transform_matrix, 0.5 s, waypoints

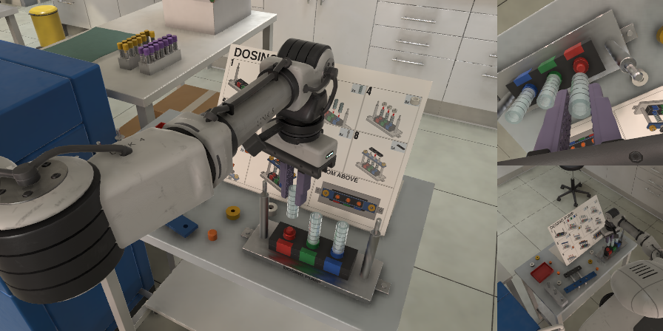R 631 -409 141, -1 0 -100, 22 97 0, 19. Base. Camera 167 -597 579, 68 41 -61, 50 -86 -1
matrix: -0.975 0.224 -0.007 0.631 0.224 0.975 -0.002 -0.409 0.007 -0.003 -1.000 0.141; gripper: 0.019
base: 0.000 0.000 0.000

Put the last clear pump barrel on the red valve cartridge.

matrix: -0.975 0.224 -0.007 0.629 0.224 0.975 -0.002 -0.407 0.007 -0.003 -1.000 0.124; gripper: 0.011
